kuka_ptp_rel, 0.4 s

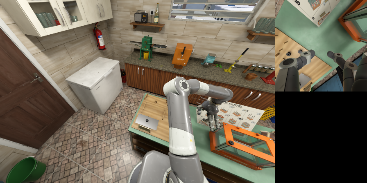R joints -25 63 -70 97 39 81 58, 590 -206 209, -2 -2 -100, -80 -60 3, 36, tips 0 -31 176, 30 125 157, 0 29 178, -30 125 157. Torso joints 925. Base. Camera 16 185 935, 66 24 -72, 34 -94 0

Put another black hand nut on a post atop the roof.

PTP_REL {A1 -4.43, A2 1.25, A3 6.56, A4 -1.77, A5 2.74, A6 -6.76, A7 -9.65}
GRIP(35.5)
SET_torso({t1 -1.2})
